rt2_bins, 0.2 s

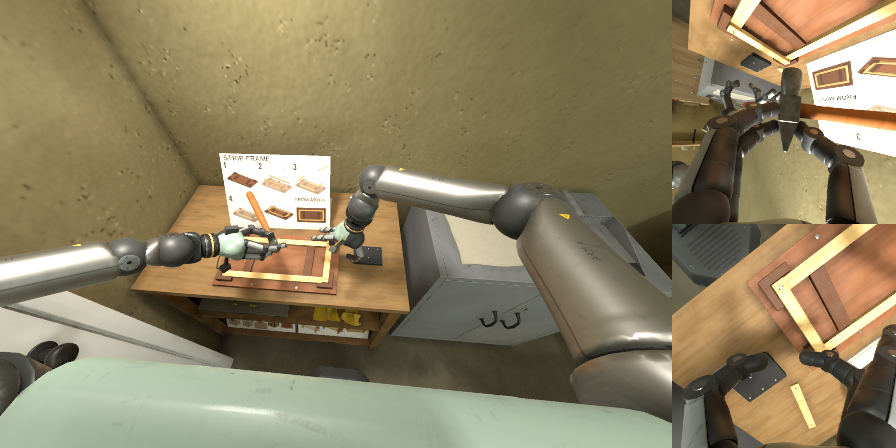R 515 20 119, -4 21 -98, 50 85 16, 31, tips 0 -25 129, 23 103 129, 0 24 131, -23 103 129. L 488 232 220, 53 -68 -50, 76 64 -6, 13, tips 0 19 143, 23 -13 144, 0 -12 145, -23 -58 147. Base. Head 5 52. Camera 131 9 766, 62 5 -79, 8 -100 0

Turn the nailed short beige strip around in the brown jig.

0 125 130 124 114 124 153 192 128 128 128 128 128 128 128 128 128 128 128 128 128 128 128 128 128 128 255 128 128 128 128 128 128 128 128 128 128 128 128 128 128 128 128 128
